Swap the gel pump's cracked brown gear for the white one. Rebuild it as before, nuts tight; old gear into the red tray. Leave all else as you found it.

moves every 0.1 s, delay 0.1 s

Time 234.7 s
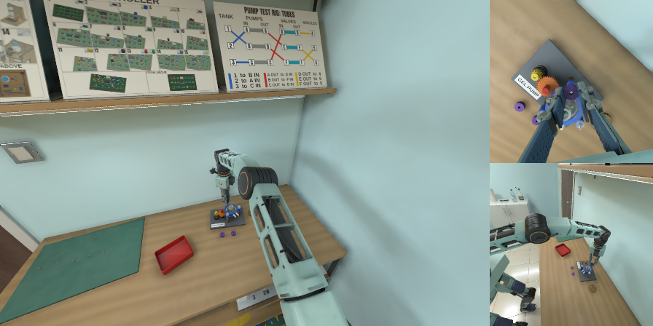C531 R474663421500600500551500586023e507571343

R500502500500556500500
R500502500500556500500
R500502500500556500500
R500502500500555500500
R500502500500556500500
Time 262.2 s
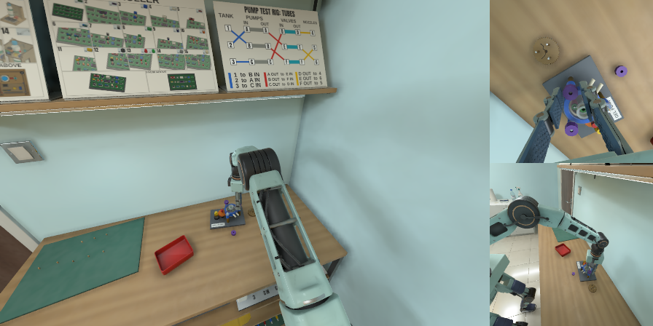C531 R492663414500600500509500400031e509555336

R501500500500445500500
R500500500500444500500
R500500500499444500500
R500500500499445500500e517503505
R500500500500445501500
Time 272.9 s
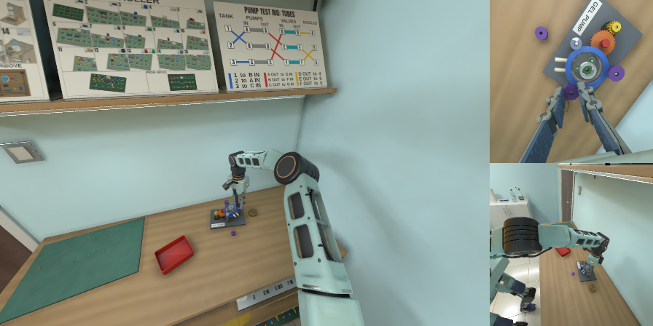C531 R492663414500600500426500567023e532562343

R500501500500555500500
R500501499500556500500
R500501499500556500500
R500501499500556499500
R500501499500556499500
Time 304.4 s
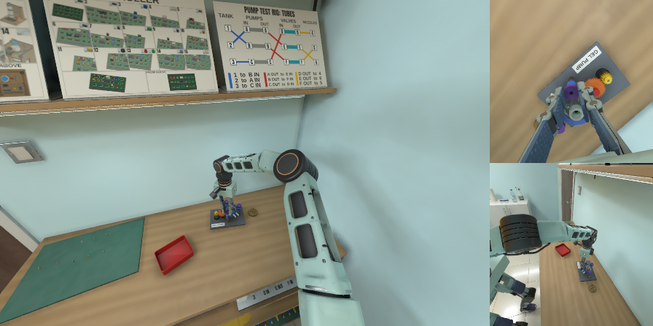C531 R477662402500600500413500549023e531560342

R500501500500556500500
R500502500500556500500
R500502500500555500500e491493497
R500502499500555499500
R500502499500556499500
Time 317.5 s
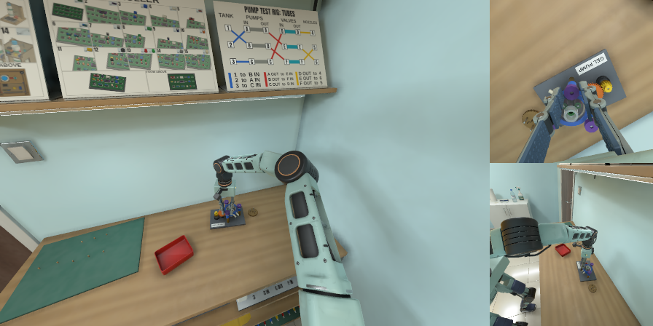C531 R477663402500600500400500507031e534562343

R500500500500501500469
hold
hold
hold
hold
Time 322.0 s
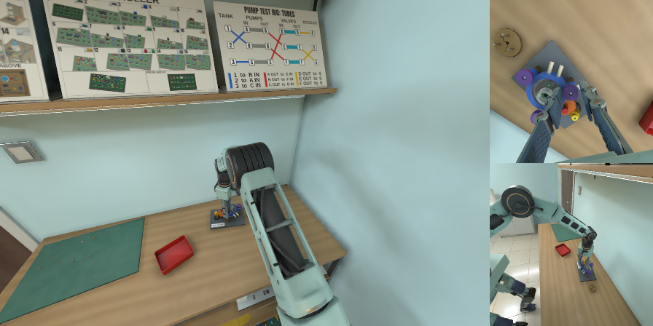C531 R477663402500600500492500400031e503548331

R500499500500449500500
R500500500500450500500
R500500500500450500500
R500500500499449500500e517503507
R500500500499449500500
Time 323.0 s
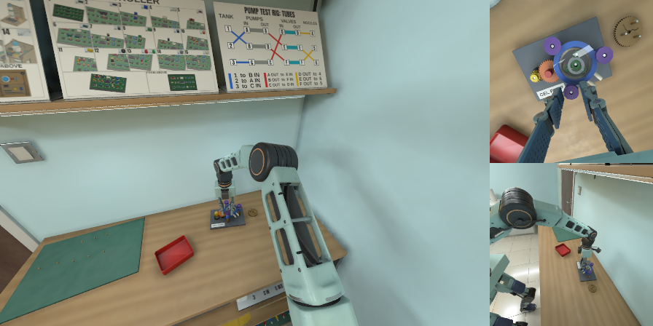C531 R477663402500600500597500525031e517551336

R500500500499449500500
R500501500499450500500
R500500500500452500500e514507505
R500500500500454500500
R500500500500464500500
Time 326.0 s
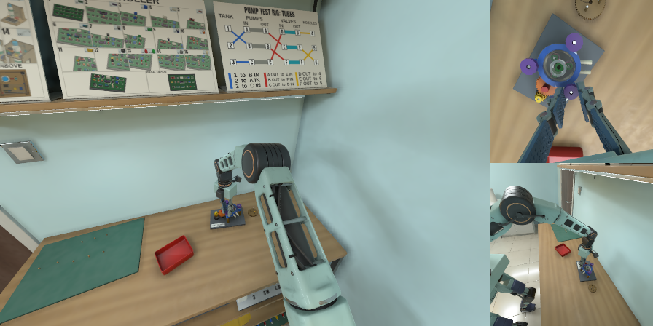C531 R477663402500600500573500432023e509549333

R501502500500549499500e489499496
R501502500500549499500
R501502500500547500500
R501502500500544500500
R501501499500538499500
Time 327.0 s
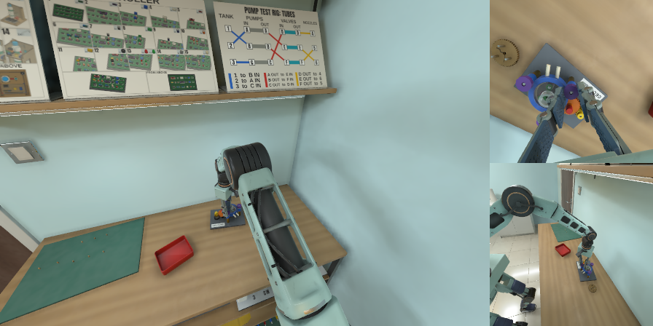C531 R477663402500600500454500411023e499549329

R501501499500508499500
hold
hold
R499501503
R498501508
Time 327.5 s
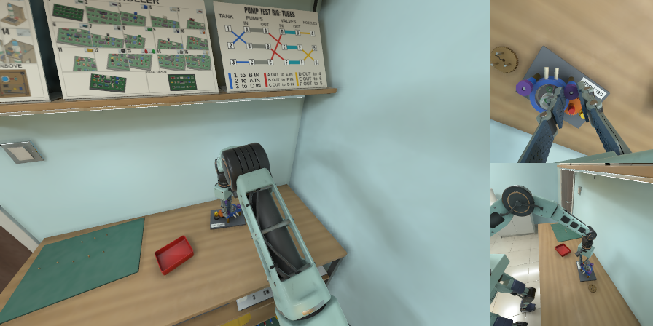C531 R477663402500600500449500414023e499549329

R496501512
R495501516501501501500
R494501520
R496501520
R497501520
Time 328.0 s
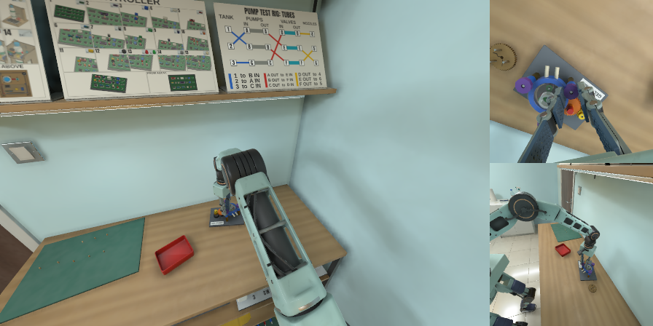C531 R475664406500600497448498415023e498555333

R497501518
R497500516
R496500516
R495500517
R495499518
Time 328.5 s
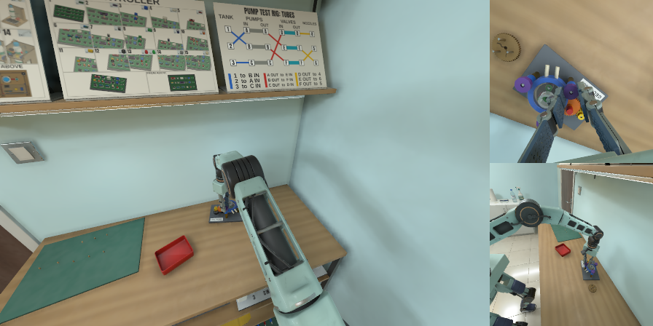C531 R473664412500600497447498415023e497562336

R496499519
R495499517
R495499517
R495499516
hold
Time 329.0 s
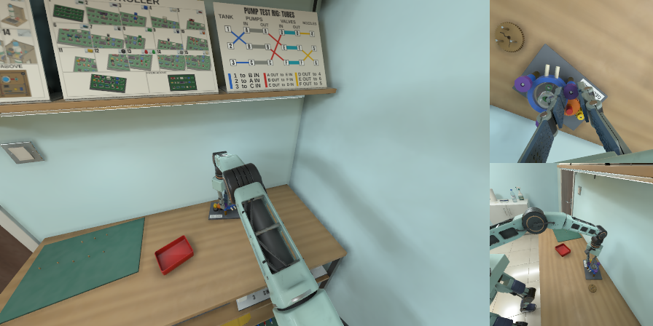C531 R472664417501600497447498415023e497569339

hold
R499499503
R501499499
R501499498
hold
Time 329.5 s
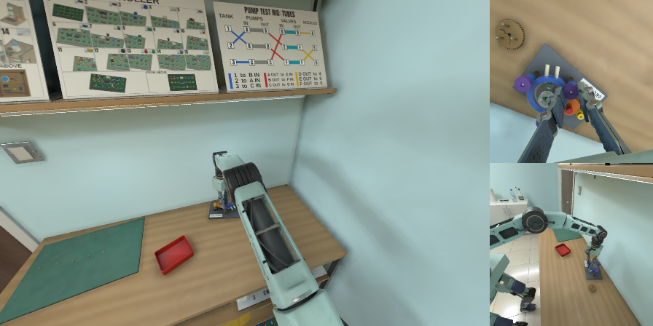C531 R472664417500600499447499415023e497566337

hold
R501499499500499500510
R501499499500499500508
hold
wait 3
R500497500
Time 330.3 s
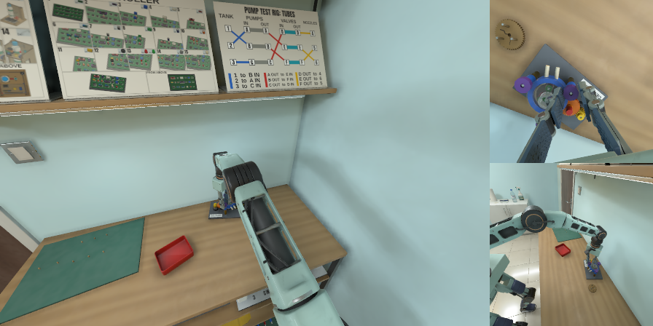C531 R472664416500600500448499415031e497566337

R500489500
R502480500500496500500
R513477502500482500500
R526482503500466500539
R535491504500455500500
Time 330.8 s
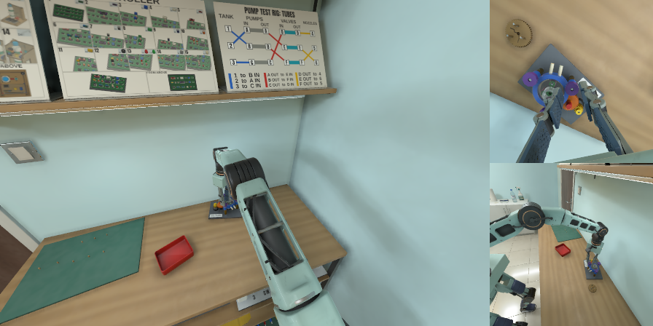C531 R476656417500600500464500407031e502560336

R537500504500450500500
R537504504500449500500e530494506
R538504504500448500500e532496506
R537505504500448500500
R536509504500449500500
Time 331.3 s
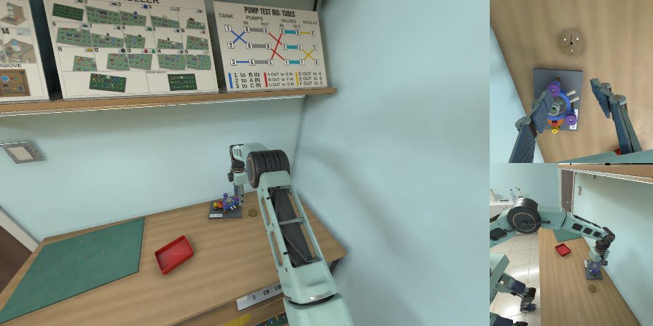C531 R496656419500600500554500416070e517556339

R535520504500453500500
R531530504500458500500
R520534502499471500500
R511530501500484500500
R505523500
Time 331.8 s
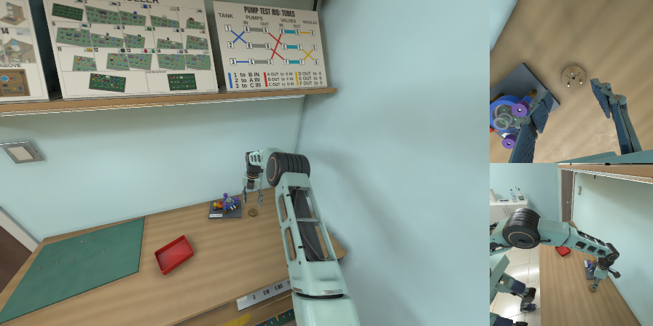C531 R511669420500600499596500473070e528563343

R501514500500498500500
R500507500
R500504500
hold
hold
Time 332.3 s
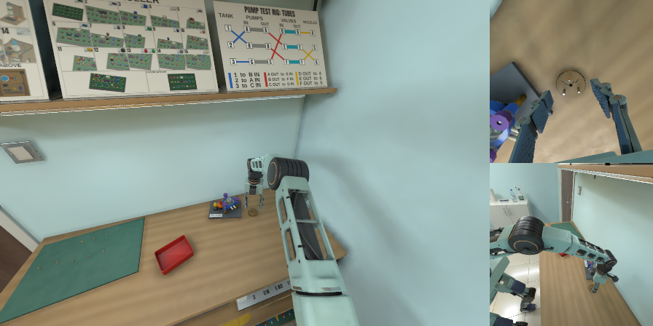C531 R512675420500600499597500477070e528565344

hold
R499506501
R499513501
R500517500
R500516499
R500512500
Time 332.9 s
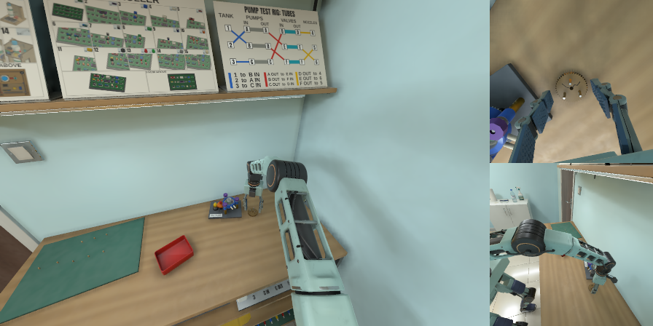C531 R512680421500600499597500476070e527569345

R500507500
R500503500
hold
hold
R500500500501500500460
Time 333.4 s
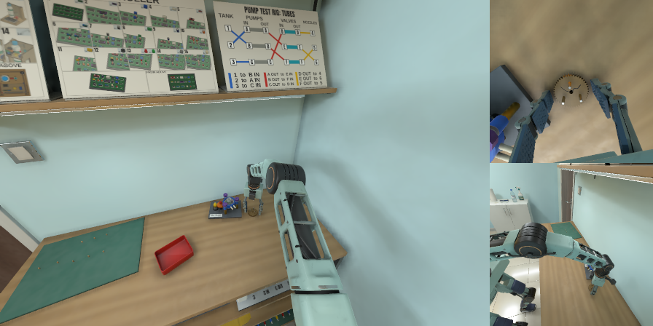C531 R512683421500600500597500476070e527570345

R500500500501500500460
R500500500500500500460
R500500500500500500460
R500500500500500500490
R500500500500500500490
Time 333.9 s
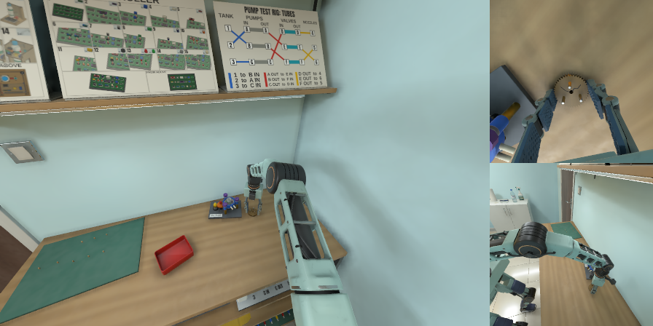C531 R512683421500600500597500476055e527570345

R500500500500500500490
hold
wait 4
R499490499
R496478498500499500500
R487467492500496500500
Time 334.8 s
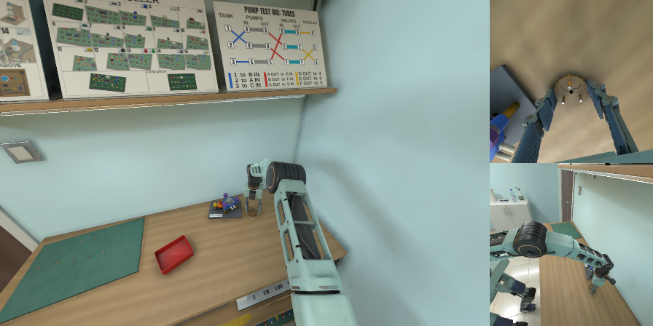C531 R512680420500600501597500477055e527566344

R478465484499494499500
R471467479499492499500
R466472476499490500500
R461482473499488500500
R457492471499487500500e487484489
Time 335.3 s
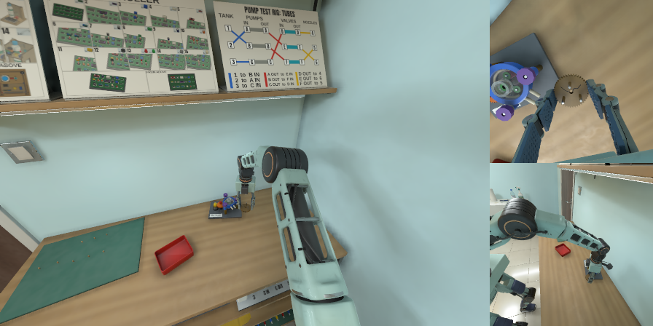C531 R497663411500600500600500491055e521551336

R457499470500488500500
R457500470500488501500
R457500470499487500500
R457500471499487500500
R457501471500488500500
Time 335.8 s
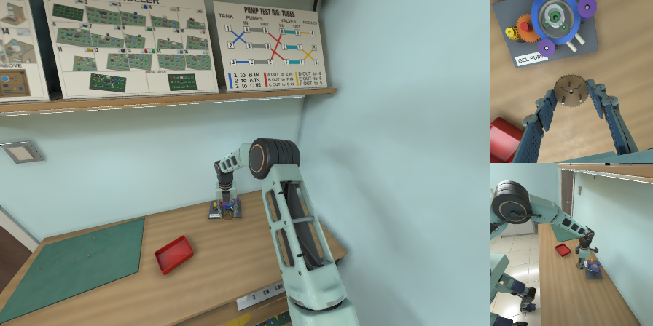C531 R473662395501600500599499515055e511545331

R457501470500488501500
R457500470500487501500
R458500471500487500500
R457501470499487500500
R457501470499488500500
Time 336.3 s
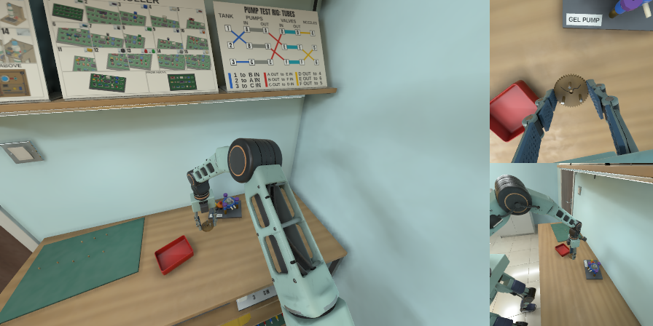C531 R450663379500600500592500538055e500544326

R457501471500488501500
R457500471500487501500
R458501471500487500500
R460503472500489500500
R470511480500492501500e483512498
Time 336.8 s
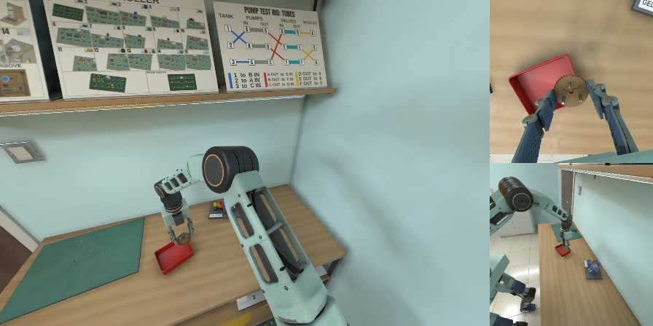C531 R427664363500600500581500559055e487548322

R481518487500494501500e488514502
R492518495e493512504
R497513498
R500507500
R501504500
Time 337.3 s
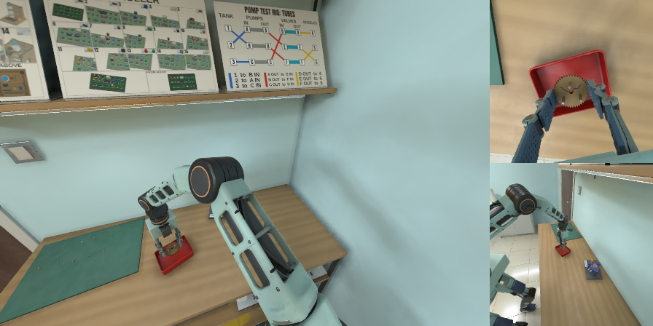C531 R419671358500600500577500564055e484553323

hold
hold
hold
R500510500
R500520500
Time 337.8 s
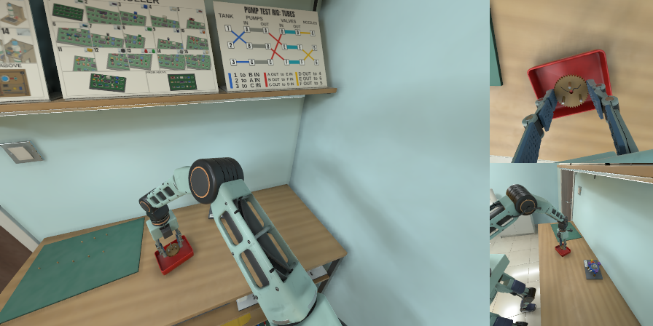C531 R419673358499600500577500564055e483554323

R500523500
R500518500
R501513500
R500510500
R500505500
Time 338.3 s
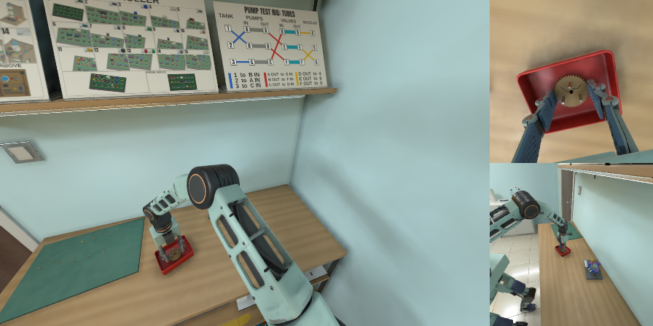C531 R419682358500600500577500564055e481559325

hold
hold
R500502500
R500501500500500499514
hold
hold
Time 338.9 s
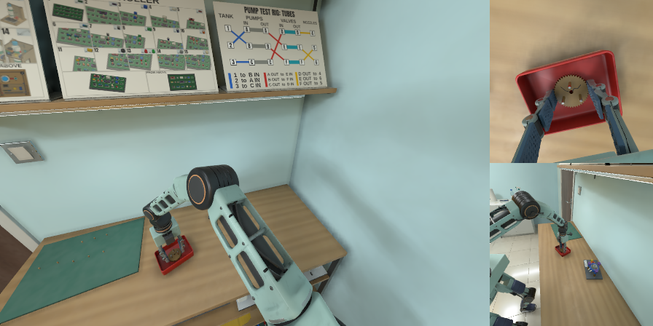C531 R420682358500600500577500564061e481559324

hold
R499498500
R499489500
R500478499
R502466499
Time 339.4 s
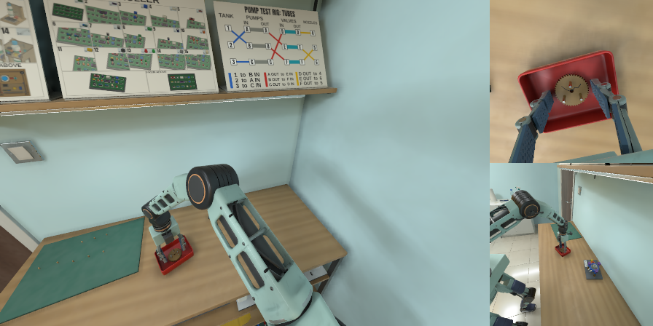C531 R419678358500600500577500564069e482556323

R504460497
R513460489
R522463481
R529466475
R532470472
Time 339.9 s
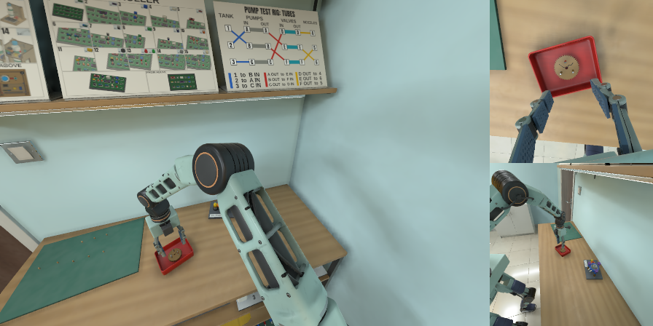C531 R428657351500600501577500564069e492538316

R533473471
R532474472
R528477476e526475480
R522482481
R515488487
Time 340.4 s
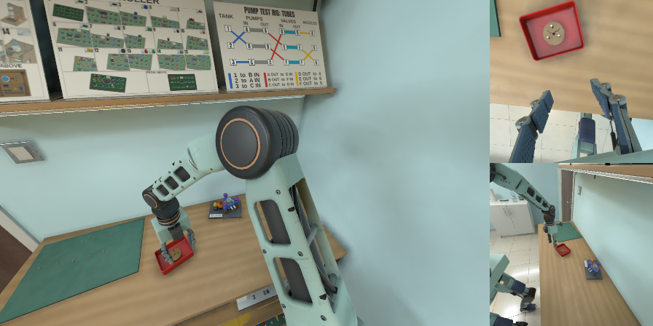C531 R443644337500600501577500564069e505522303

R509493492
R504497497
hold
R500500500
hold
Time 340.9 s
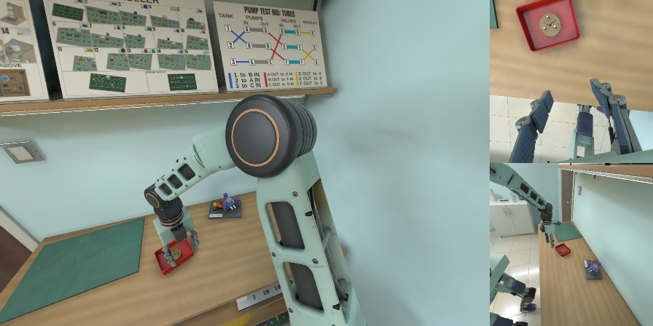C531 R446642335500600500577500564069e507520301

hold
hold
hold
hold
hold
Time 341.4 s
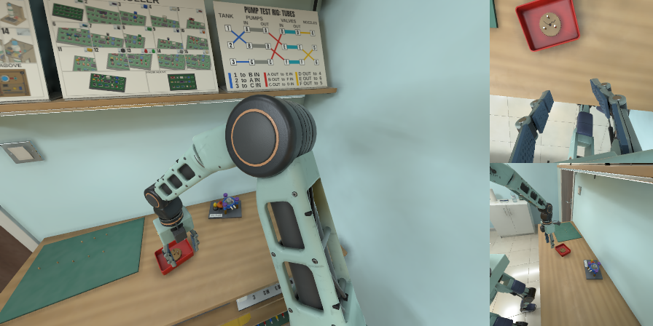C531 R446642335500600500577500564069e507520301

hold
hold
hold
hold
hold
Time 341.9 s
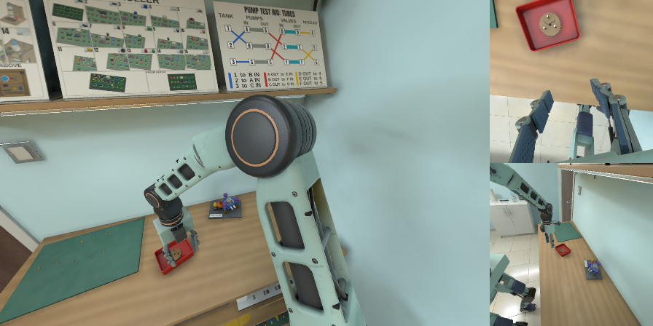C531 R446642335500600500577500564069e507520301

done
